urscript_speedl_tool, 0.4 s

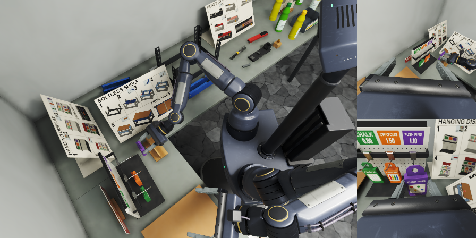R -211 984 411, -77 41 -49, -57 -8 82, 55. L 29 671 76, -84 50 19, 22 0 98, 110. Base. Camera 1149, -3 87 50, 100 3 0

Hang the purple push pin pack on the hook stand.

speedl(in_tool([-0.040, -0.023, 0.101, 0.02, 0.02, 0.16]), a=5) # right
rq_move(137) # right
speedl(in_tool([0.000, 0.000, 0.000, 0.00, 0.00, 0.00]), a=5) # left
rq_move(0) # left
set_base([0.000, 0.000, 0.000])
